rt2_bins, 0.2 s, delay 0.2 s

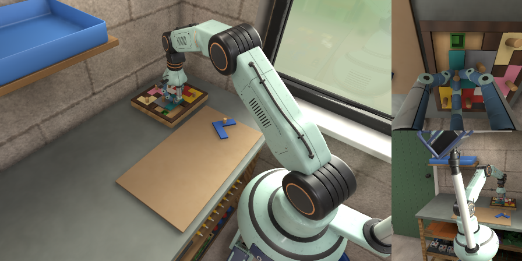R -310 -581 62, 0 1 -100, -56 -83 0, 8, tips 0 -12 146, 10 6 146, -10 5 146. Base. Camera 430 -88 737, -64 -33 -69, -51 86 7

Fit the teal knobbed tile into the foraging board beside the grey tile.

0 128 128 127 128 128 128 255 128 128 128 128 128 128 128 128 128 128 128 128
